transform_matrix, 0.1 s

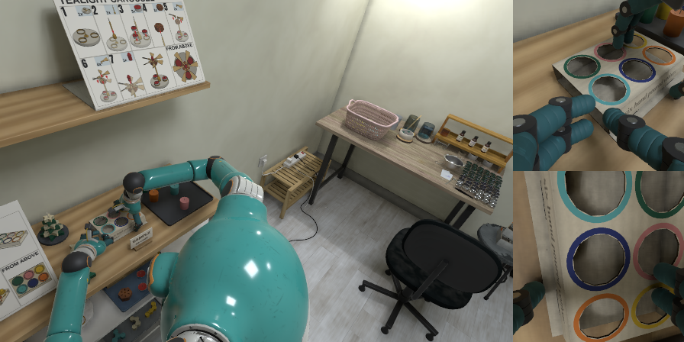R 445 -349 831, 24 -14 -96, 84 -47 28, 89, tips 0 -53 145, 12 53 147, -12 52 147. L 482 -222 856, 24 -82 -51, -96 -29 1, 6, tips 0 12 145, 12 -11 147, -12 -11 147. Base. Camera -23 463 1807, 2 -80 -60, -97 -16 17
right matrix: 0.492 0.838 0.236 0.445 0.870 -0.471 -0.144 -0.349 -0.010 0.276 -0.961 0.831; gripper: 0.089; thumb: 0.000 -0.053 0.145; index: 0.012 0.053 0.147; middle: -0.012 0.052 0.147
left matrix: 0.151 -0.958 0.245 0.482 -0.487 -0.288 -0.825 -0.222 0.860 0.005 -0.510 0.856; gripper: 0.006; thumb: 0.000 0.012 0.145; index: 0.012 -0.011 0.147; middle: -0.012 -0.011 0.147
base: 0.000 0.000 0.000

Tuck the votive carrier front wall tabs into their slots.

right matrix: 0.500 0.839 0.215 0.445 0.866 -0.482 -0.133 -0.350 -0.008 0.252 -0.968 0.824; gripper: 0.087; thumb: 0.000 -0.052 0.146; index: 0.012 0.051 0.147; middle: -0.012 0.050 0.147
left matrix: 0.151 -0.958 0.245 0.483 -0.487 -0.288 -0.825 -0.223 0.860 0.005 -0.510 0.856; thumb: 0.000 0.012 0.146; middle: -0.012 -0.012 0.147
